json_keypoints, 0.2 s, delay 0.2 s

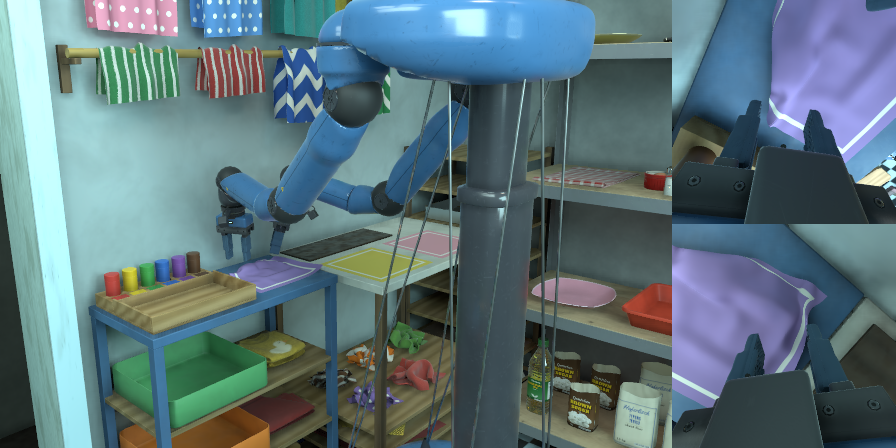R 663 -82 789, 24 14 -96, 73 -68 8, 46. L 656 66 797, 4 -9 -99, -92 -38 0, 46. Base. Camera -748 1151 1323, 66 -71 -24, -73 -68 -1
{"right": {"points": [634.7, -98.4, 904.0, 639.4, -59.5, 785.9, 687.3, -104.2, 791.4]}, "left": {"points": [650.8, 77.3, 916.6, 625.2, 53.4, 797.1, 686.2, 78.8, 797.3]}, "base": [0.0, 0.0, 0.000]}

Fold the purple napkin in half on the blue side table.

{"right": {"points": [633.6, -96.6, 906.0, 622.2, -64.2, 786.4, 680.4, -94.5, 790.7]}, "left": {"points": [647.3, 75.8, 915.6, 618.4, 57.2, 796.0, 682.8, 71.8, 796.4]}, "base": [0.0, -0.2, 0.000]}
